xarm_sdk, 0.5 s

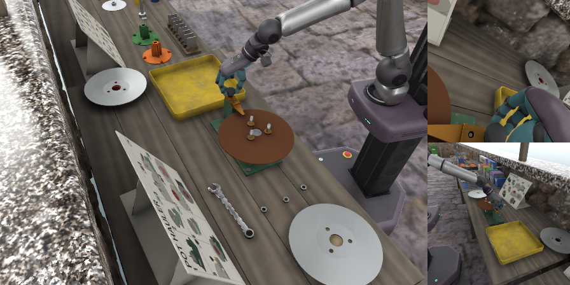R 645 -44 928, 0 0 -100, 99 -12 0, 22, tips 16 27 124, 22 66 125, -1 61 123, -9 40 60, -21 40 54. Base. Camera 916 858 1674, -16 -66 -73, -98 22 1
arm.set_servo_cartesian([645.0, -43.5, 927.8, -179.8, 0.2, 83.0])
arm.set_gripper_position(197)
arm.move_thumb(15.9, 26.5, 124.1)
arm.move_index(22.2, 66.1, 124.6)
arm.move_middle(-0.8, 61.3, 123.3)
arm.move_ring(-9.5, 39.7, 59.8)
arm.move_little(-21.2, 39.6, 54.4)
base.move(0.0, 0.0, 0.0)

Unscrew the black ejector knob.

arm.set_servo_cartesian([646.8, -44.3, 928.4, -179.9, 0.2, 83.9])
arm.set_gripper_position(66)
arm.move_thumb(20.5, 73.6, 98.0)
arm.move_index(20.1, 41.9, 115.3)
arm.move_middle(5.0, 43.4, 114.3)
arm.move_ring(-9.5, 40.8, 57.3)
arm.move_little(-21.4, 41.3, 51.7)
base.move(0.1, -0.2, 0.0)
